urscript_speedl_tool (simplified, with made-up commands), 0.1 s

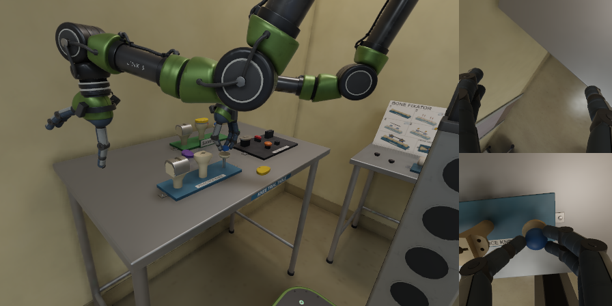R 1 292 771, 1 100 1, 69 -2 73, 21, tips 0 -20 145, 12 18 147, -12 19 146. L -360 222 546, -54 83 15, 80 56 -22, 126, tips 0 75 145, 12 -74 147, -12 -74 147. Base. Camera 1240, 2 38 92, 100 -6 0

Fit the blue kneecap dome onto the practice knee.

right: speedl(in_tool([0.000, -0.004, 0.019, 0.00, 0.00, 0.00]), a=5)
right: rq_move(242)
right: set_thumb([0.000, 0.000, 0.000])
right: set_index([0.000, 0.000, 0.000])
right: set_middle([0.000, 0.000, 0.000])
left: speedl(in_tool([0.000, 0.000, 0.000, 0.00, 0.00, 0.00]), a=5)
left: rq_move(0)
left: set_thumb([0.000, 0.000, 0.000])
left: set_index([0.000, 0.000, 0.000])
left: set_middle([0.000, 0.000, 0.000])
set_base([0.000, 0.000, 0.00])
